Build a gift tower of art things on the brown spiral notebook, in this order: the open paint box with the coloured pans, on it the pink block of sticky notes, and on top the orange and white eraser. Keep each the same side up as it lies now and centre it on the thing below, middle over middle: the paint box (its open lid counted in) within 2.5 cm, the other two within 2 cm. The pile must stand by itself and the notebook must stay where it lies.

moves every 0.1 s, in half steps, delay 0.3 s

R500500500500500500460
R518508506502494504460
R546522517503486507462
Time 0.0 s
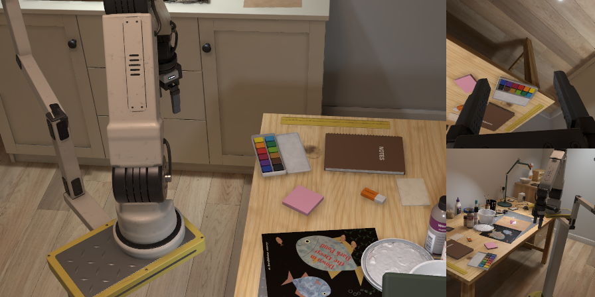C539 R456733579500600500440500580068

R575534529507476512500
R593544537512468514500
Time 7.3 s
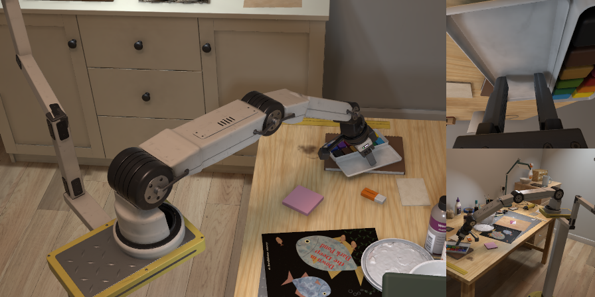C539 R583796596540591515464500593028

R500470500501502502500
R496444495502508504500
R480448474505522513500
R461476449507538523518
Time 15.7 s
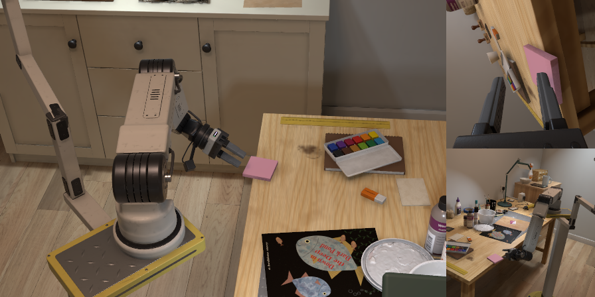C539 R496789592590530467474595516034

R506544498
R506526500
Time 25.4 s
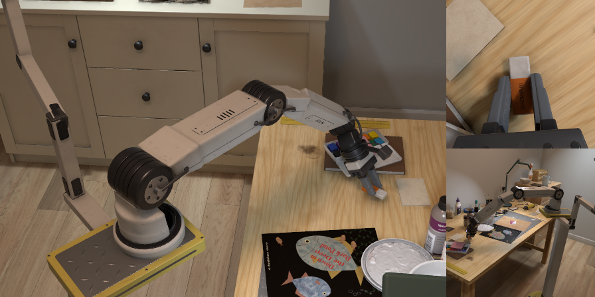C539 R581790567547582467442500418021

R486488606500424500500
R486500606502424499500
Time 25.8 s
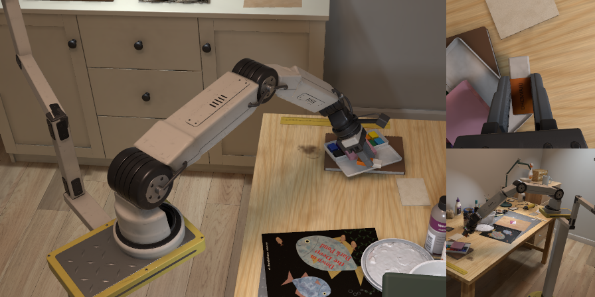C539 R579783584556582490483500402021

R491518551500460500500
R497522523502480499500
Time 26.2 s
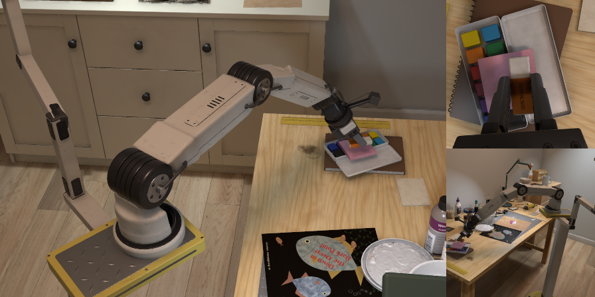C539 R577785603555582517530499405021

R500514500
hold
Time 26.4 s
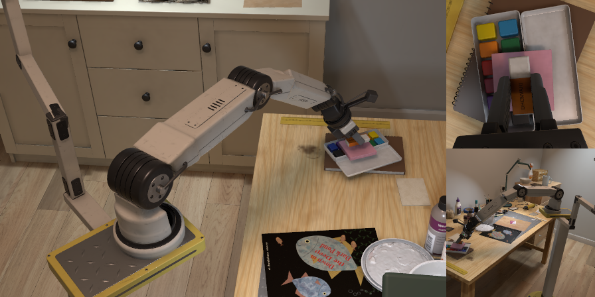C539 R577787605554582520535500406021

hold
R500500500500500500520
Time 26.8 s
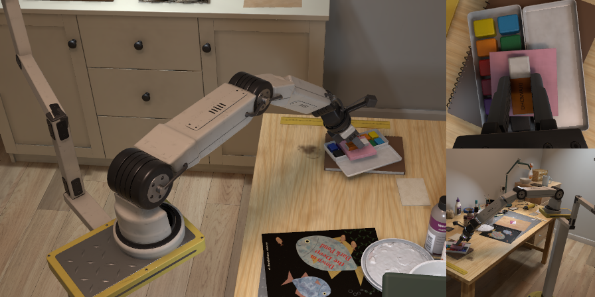C539 R577790605554582520534500406021

hold
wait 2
R500496500500500500527
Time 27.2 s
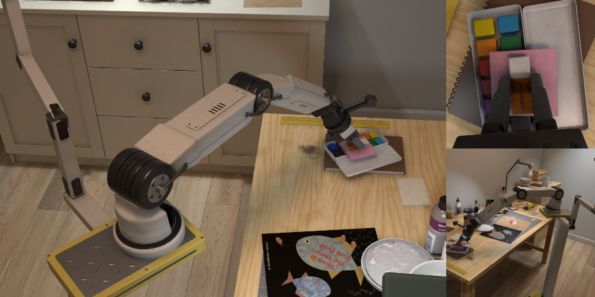C539 R577790605554582520534500406023

R494478496
R486456493
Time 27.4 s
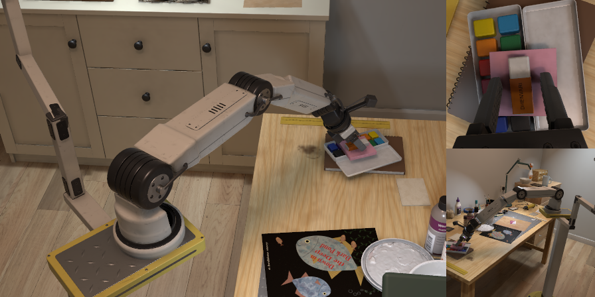C539 R577790605554582520534500406041

R471442482
R456440468
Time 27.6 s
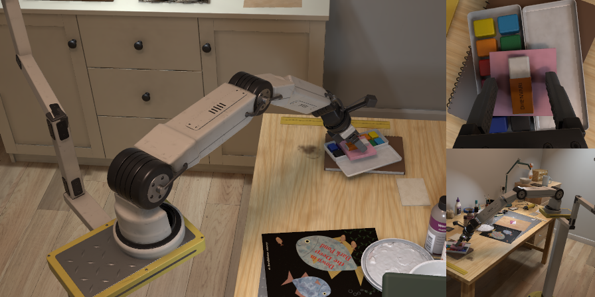C539 R576789605554582520534500406068

R447442457
R442444450
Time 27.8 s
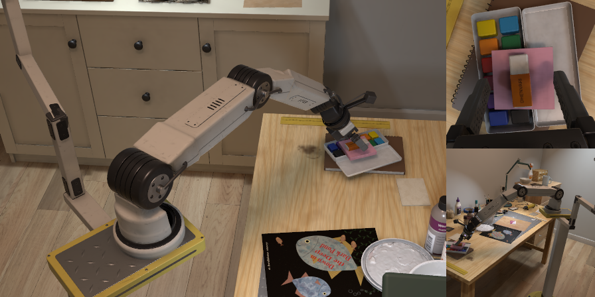C539 R575784604554582520534500406068

R451456455
R465468467
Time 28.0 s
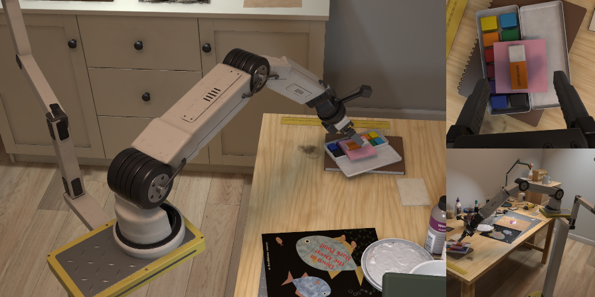C539 R569777600554581520535500406068

R482484484
hold
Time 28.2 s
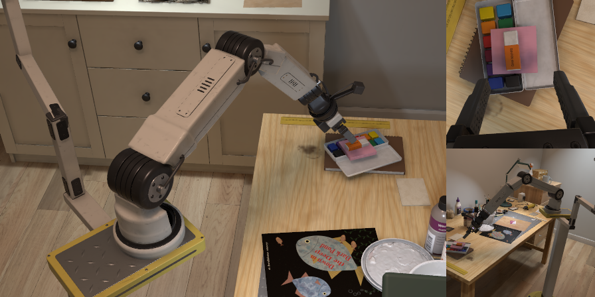C539 R563771595554581520535500406068

R499502498
hold
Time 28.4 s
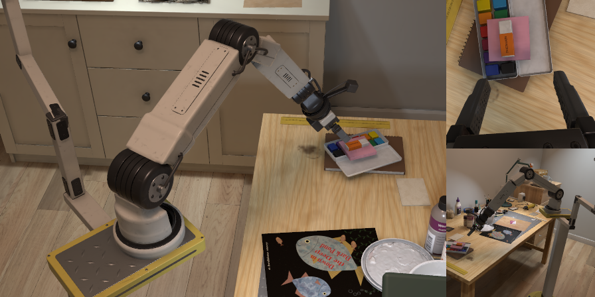C539 R560768592554581520535500406068

R500500500
hold
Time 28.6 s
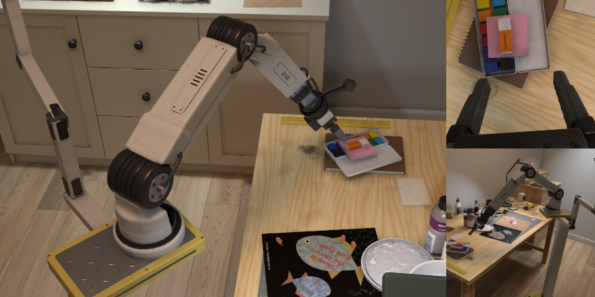C539 R560768592554582520534500406068

hold
hold
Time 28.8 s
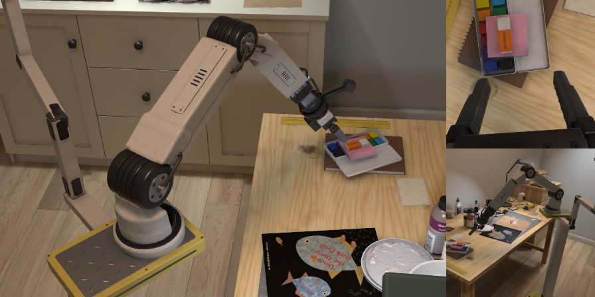C539 R560768592554582520534500406068

hold
hold
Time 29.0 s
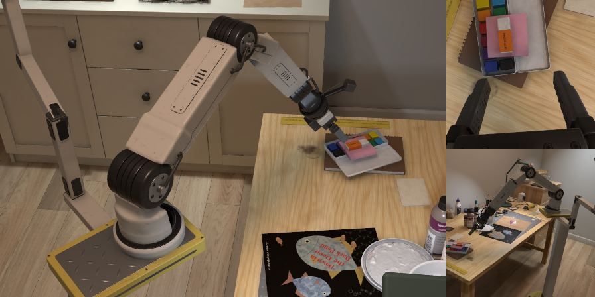C539 R560768592554582520534500406068

hold
hold
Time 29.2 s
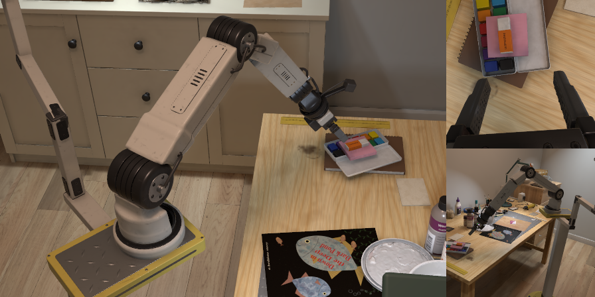C539 R560768592554582520534500406068

hold
hold
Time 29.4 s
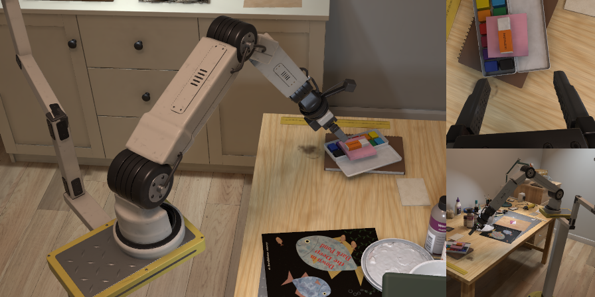C539 R560768592554582520534500406068

hold
hold
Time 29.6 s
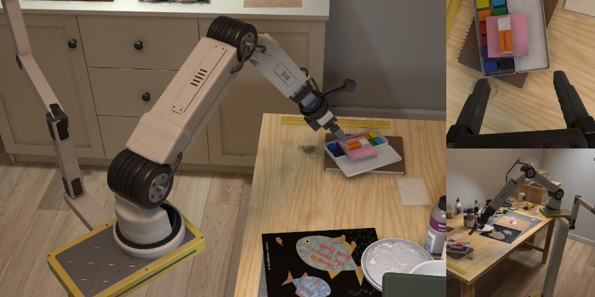C539 R560768592554582520534500406068

done
